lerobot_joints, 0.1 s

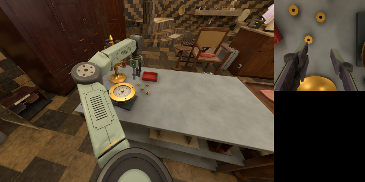R joints -34 108 91 71 73 95 -93, 834 -34 114, 0 0 -100, -82 57 0, 41. Torso joints 591. Base. Head -3 44. Camera 238 -5 524, 72 -4 -69, -5 -100 0
{"j1.pos": -33.7, "j2.pos": 107.7, "j3.pos": 90.7, "j4.pos": 71.1, "j5.pos": 73.2, "j6.pos": 94.9, "j7.pos": -93.3, "grip.pos": 34, "t1.pos": 590.7, "forward.pos": 0.0, "left.pos": 0.0, "turn_left.pos": 0.0, "pan.pos": -3.1, "tilt.pos": 43.9}

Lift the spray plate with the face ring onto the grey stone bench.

{"j1.pos": -41.3, "j2.pos": 109.0, "j3.pos": 85.5, "j4.pos": 79.6, "j5.pos": 72.0, "j6.pos": 97.6, "j7.pos": -82.5, "grip.pos": 33, "t1.pos": 590.7, "forward.pos": 0.0, "left.pos": 0.0, "turn_left.pos": 0.0, "pan.pos": -3.2, "tilt.pos": 43.9}
